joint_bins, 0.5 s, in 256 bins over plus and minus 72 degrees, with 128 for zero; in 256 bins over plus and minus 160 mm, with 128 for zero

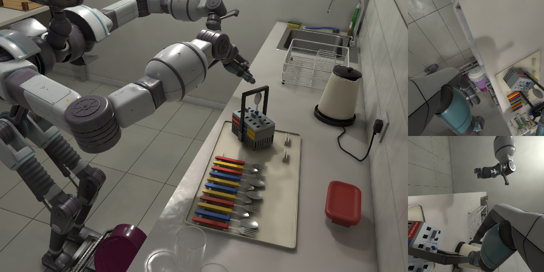R joints 123 26 -75 95 89 -45 -59, 808 167 1157, 71 30 -64, -38 92 1, 11, tips 21 36 153, 23 80 155, 9 54 92. L joints 91 93 -52 105 143 -77 109, 588 413 1139, 16 -99 0, -1 0 100, 29, tips 22 -34 153, 30 -82 155, 6 -83 154. Torso joints 378. Base. Camera 1009 -1040 1699, -23 80 -56, 94 32 7

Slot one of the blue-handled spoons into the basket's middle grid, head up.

122 121 142 102 169 98 68 23 128 128 128 128 128 128 128 128 128 128 128 128 128 128 128 128 62 128 128 128 128 128 128 128 128 128 128 128 128 128
